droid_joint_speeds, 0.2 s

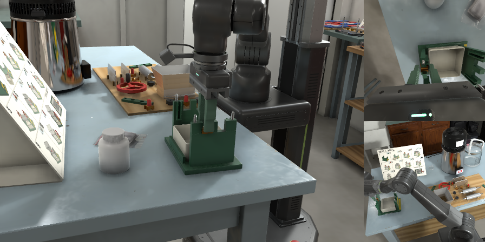R joints -57 52 48 0 79 62, 473 514 938, 0 -1 -100, -9 -100 1, 26. Torso joints 398. Base. Camera 823 1241 1256, -35 -86 -36, -93 37 3

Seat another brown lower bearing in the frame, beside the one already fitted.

[0.01, -0.13, -0.14, 0.00, 0.27, -0.01, 0.77, 0.000, 0.000, 0.000, 0.00]
